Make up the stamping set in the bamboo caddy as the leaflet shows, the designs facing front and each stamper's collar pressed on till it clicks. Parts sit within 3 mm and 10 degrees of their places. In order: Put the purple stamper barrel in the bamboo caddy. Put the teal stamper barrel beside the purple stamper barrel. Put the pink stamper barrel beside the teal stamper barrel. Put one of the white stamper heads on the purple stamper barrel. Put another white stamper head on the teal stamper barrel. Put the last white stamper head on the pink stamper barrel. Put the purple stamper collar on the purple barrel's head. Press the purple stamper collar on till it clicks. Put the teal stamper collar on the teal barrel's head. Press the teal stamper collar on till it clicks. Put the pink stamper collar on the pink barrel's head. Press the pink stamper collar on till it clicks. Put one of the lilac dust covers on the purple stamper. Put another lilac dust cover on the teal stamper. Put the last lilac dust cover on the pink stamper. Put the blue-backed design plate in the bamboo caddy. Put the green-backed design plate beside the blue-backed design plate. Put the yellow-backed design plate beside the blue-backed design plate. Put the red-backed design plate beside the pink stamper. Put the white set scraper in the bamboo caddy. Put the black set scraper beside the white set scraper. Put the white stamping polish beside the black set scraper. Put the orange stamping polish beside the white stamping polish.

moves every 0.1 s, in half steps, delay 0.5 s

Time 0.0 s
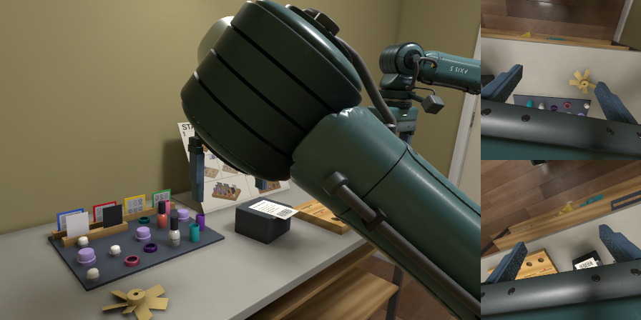C514 R576543415500600500418500443110e649499424 L498546375500600499419500442110e504502301

hold
R500496500 L500496500
R500486500e500486500 L500486500e500486500
R500470500e500470500 L500470500e500468500
R500458500e500460500 L500458500e500460500
R500450500e499458499 L500450500e501458501
R500452500e500458497 L500452500e501458501
R500458500e501460499 L500458500e500460500
R500462500e500460500 L500462500e500460500
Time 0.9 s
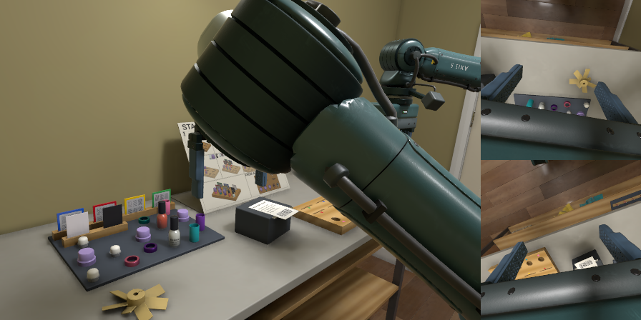C514 R576539415500600500418500443110e649496423 L498542375500600499419500442110e505498301

R500462500e500460500 L500462500e500460500
R500462500e500460500 L500462500e500460500
R500462500e500460500 L500462500e500460500
R500462500e500462500 L500462500e500462500
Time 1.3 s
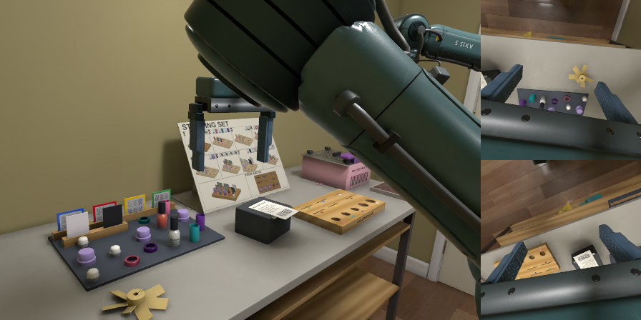C514 R576529415500600500418500442110e649487423 L498531375500600499419500442110e505489301

R500462500e500462500 L500462500e500462500
R500464500e501462501 L500462500e500462500
R500470500e500464503 L500470500e497464500
R500484500e502474504 L500484500e496474499
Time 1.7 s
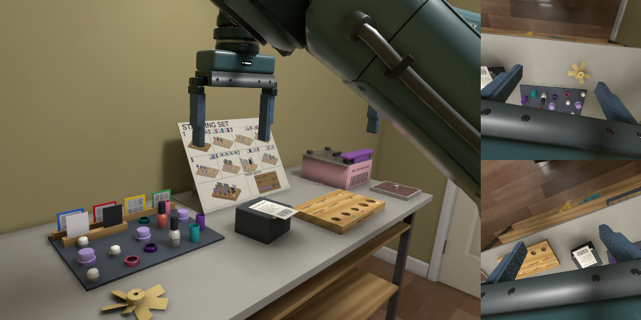C514 R576520415500600500418500443110e649478423 L498523375500600499419500442110e505480301

L500496500
hold
hold
hold
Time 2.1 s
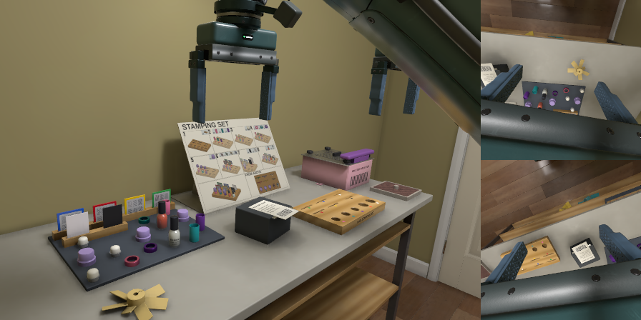C514 R576512415500600500418500443110e649469423 L498515375500600499419500442110e505472301

R500498500
B502500496
B509502484
B518503467
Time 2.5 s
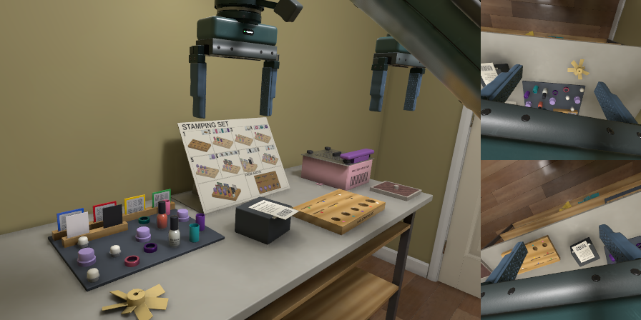C514 R576512415500600500418500443110e649468424 L498514375500600499419500442110e504470301

B526504451
B531504441
B534504436
B533504436
B530504442
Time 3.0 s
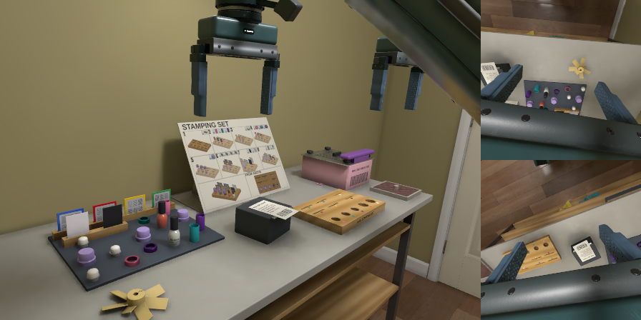C514 R577511418500600500416500445110e651468425 L499514380500600499417500445110e501470310

B525504451
B517503467
B508501484
B503501494
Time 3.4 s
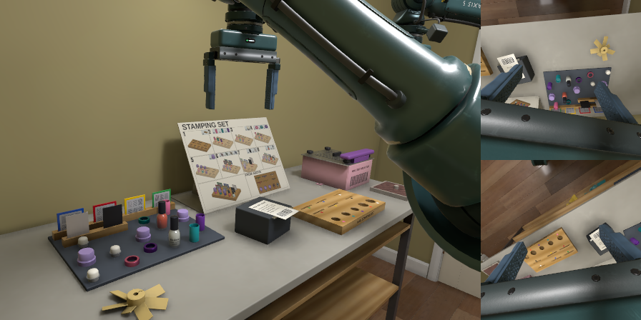C514 R585512433500600500409500459110e658468428 L501514409500600499409500458110e493470335

B502502494
B503502493
hold
B501500498
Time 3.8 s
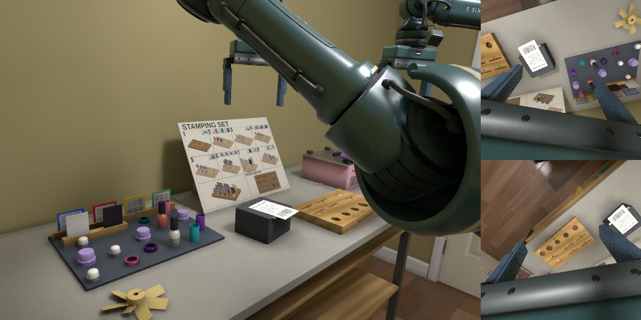C514 R595512446500600500403500474110e667468429 L509514435500600499404500473110e489470364

B501501497
B502502496
B503502494
B504502492
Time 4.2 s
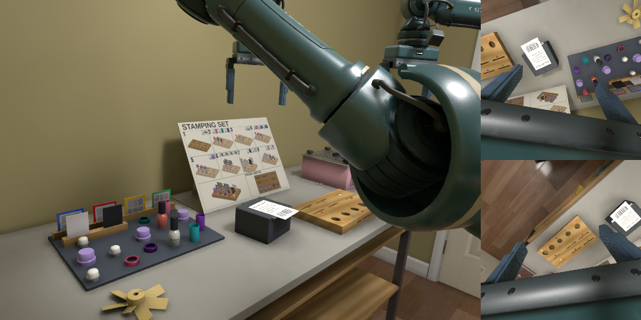C514 R596512447500600500403500476110e667468429 L509514437500600499403500475110e489470366

B505502490
B505503490
B505503489
B506503487
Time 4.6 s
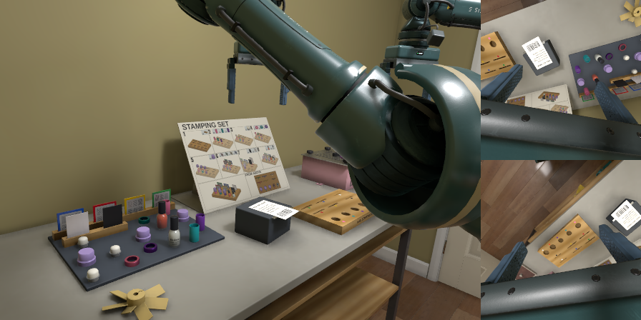C514 R596512447500600500403500476110e668468429 L510514438500600499403500476110e488470367

B507504485
B507504485
B507504484
B507504484
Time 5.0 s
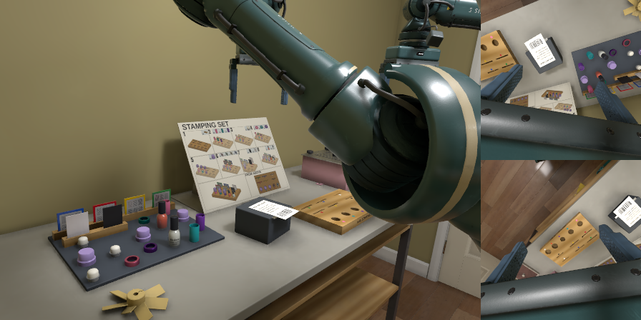C514 R598512449500600500402500479110e669468428 L511514443500600499402500479110e487470374

B508505483
B508505483
B508504483
B508504483
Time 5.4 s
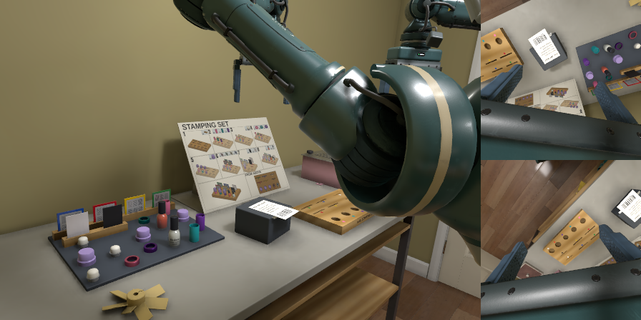C514 R600512452500600500401500484110e670468428 L513514450500600499401500483110e487470382

B508504483
B507505484
B507504484
B507504484
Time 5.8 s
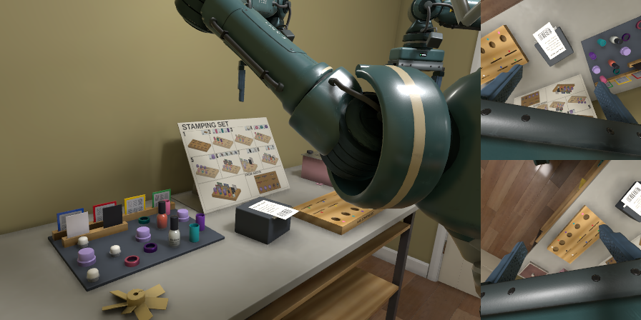C514 R603512455500600500401500489110e672468427 L516514457500600499401500488110e486470391

B507504485
B506504487
B505503488
B505503489
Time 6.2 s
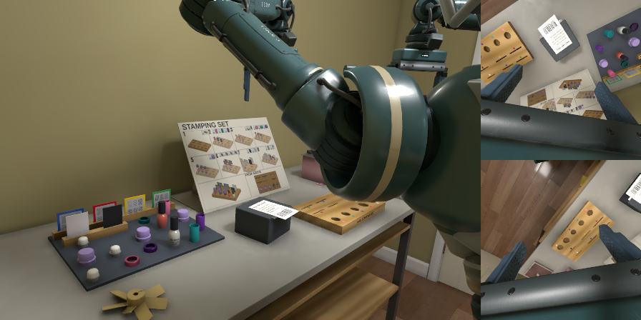C514 R606512458500600500400500494110e673468426 L520514465500600499400500493110e486470400

B505502491
B504502492
B503502493
B502502495
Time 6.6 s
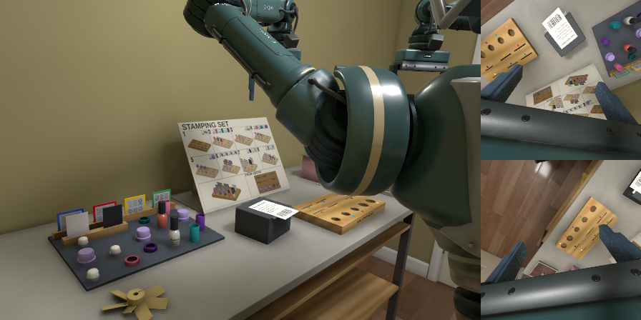C514 R609512460500600500400500499110e675468426 L523514471500600499400500498110e486470407

B501501497
B501500498
hold
B501500499
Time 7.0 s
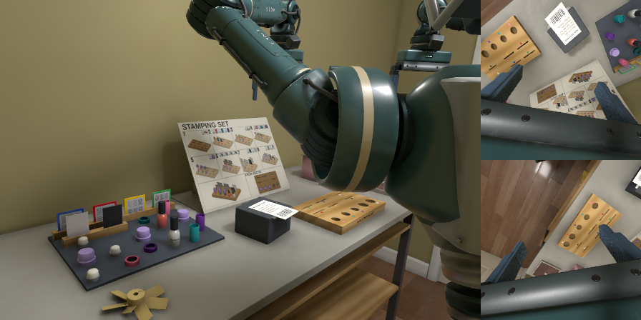C514 R611512461500600500400500502110e676468425 L525514475500600499400500501110e487470412

B501501497
B502502496
B502502495
B503501494
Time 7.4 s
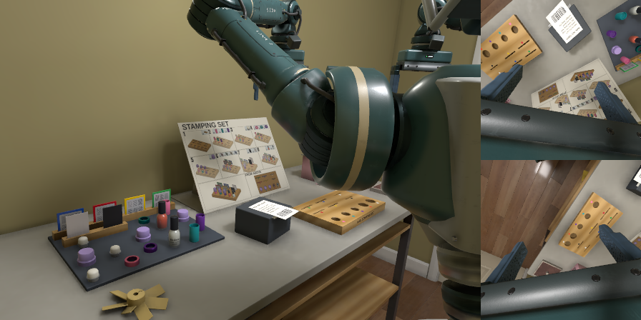C514 R612512462500600500400500503110e676468425 L526514476500600499400500502110e487470413

B503502492
B504502492
B504502492
B504502492
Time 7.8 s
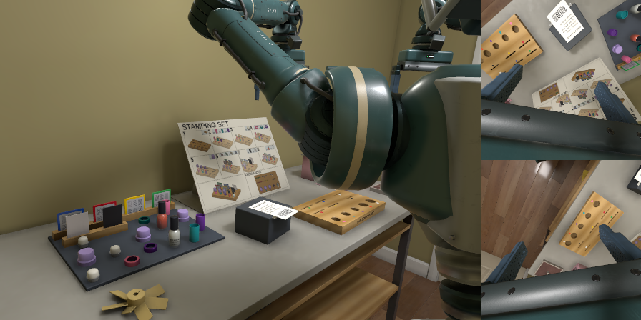C514 R612512462500600500400500503110e676468425 L526514477500600499400500503110e487470415

B503502492
B503502493
B503502494
B503502494
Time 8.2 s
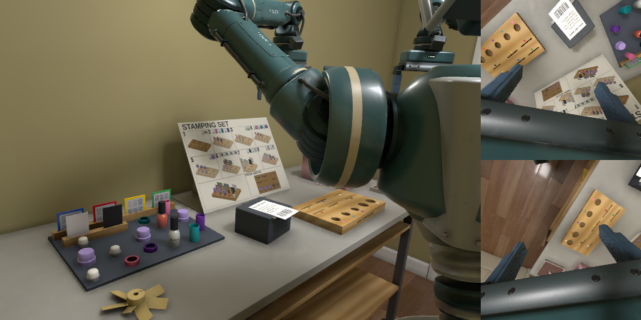C514 R614512463500600500400500506110e677468425 L528514480500600499400500505110e487470419

B502501495
hold
B501500499
hold
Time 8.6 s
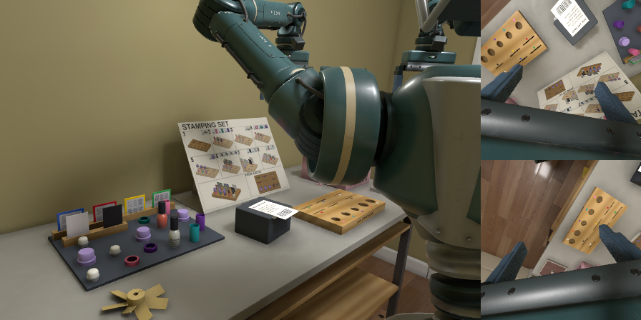C514 R615512464500600500400500508110e677468424 L530514483500600499400500507110e488470423

hold
hold
hold
L486518492500496500460
